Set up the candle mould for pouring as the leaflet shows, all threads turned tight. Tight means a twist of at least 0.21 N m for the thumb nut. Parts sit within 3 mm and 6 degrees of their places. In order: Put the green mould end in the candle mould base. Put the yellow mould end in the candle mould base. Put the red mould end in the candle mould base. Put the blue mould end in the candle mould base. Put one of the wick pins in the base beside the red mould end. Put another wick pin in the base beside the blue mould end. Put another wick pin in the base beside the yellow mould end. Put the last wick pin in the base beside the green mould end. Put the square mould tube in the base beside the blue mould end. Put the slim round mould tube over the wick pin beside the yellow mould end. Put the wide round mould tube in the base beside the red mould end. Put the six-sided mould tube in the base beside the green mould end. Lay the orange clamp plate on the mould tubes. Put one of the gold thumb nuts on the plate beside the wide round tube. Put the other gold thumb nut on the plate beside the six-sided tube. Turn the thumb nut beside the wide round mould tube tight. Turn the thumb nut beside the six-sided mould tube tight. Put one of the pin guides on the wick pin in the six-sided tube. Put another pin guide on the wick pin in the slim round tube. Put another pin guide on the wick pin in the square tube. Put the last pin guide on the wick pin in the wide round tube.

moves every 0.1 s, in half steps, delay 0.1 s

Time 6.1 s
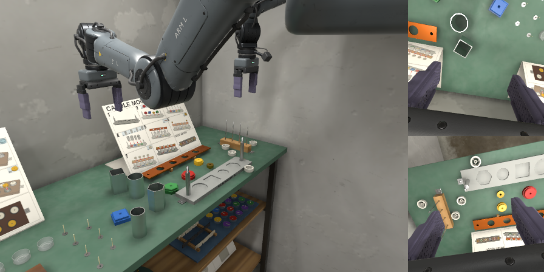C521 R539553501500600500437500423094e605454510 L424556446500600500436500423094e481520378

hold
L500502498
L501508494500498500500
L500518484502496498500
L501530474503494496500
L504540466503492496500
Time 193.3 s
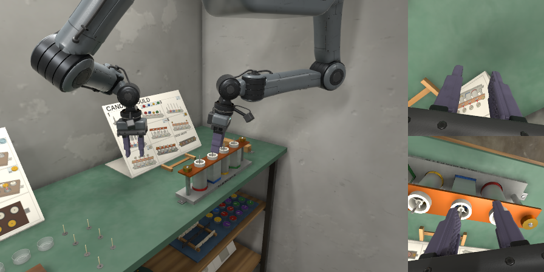C521 R514592464486599504471500404046e609531485 L439600468500600500400500497037e425514397

R614494541497526490500
R611494543497528490500
R608494541495526491500
R606496538495524491500
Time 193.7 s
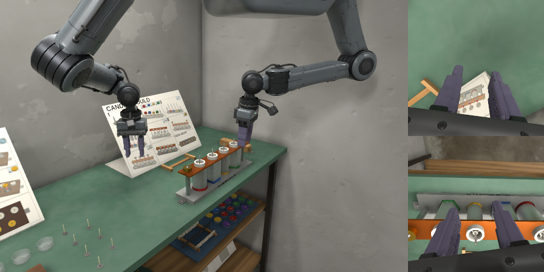C521 R539591473494600503452500412046e631522479 L439600468500600500400500497037e425514397

R594500535497520492500
R569502527499514496500
R542504516498508498500
R517504508500502498500
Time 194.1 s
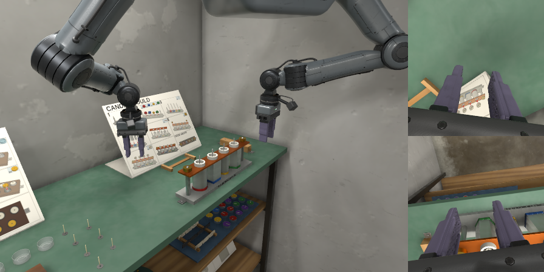C521 R559590480499600500440499420046e642511454 L439600468500600500400500497037e425514397

hold
hold
hold
hold
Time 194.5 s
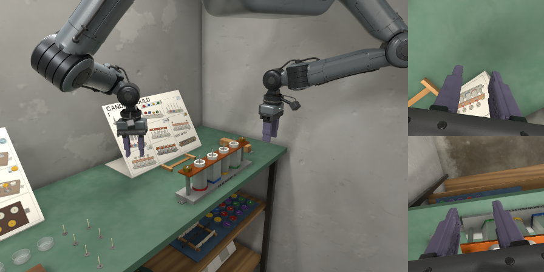C521 R561591482500600500439500421046e642510451 L439600468500600500400500497037e425514397

hold
R498500498
hold
hold
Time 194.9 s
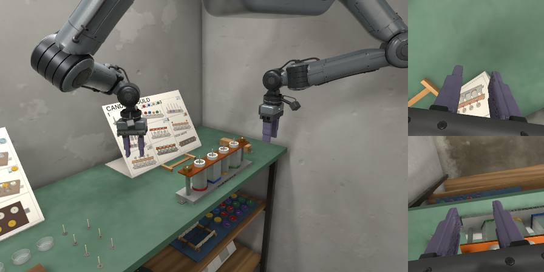C521 R561591481500600500439500421046e642510451 L439600468500600500400500497037e425514397

hold
hold
hold
hold
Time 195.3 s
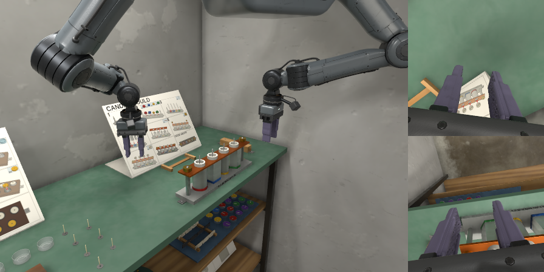C521 R561591481500600500439500421046e642510451 L439600468500600500400500497037e425514397

hold
hold
hold
hold
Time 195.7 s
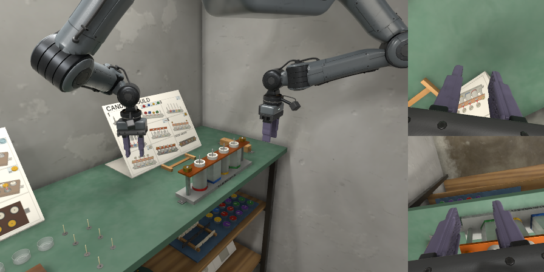C521 R561591481500600500439500421046e642510451 L439600468500600500400500497037e425514397

done
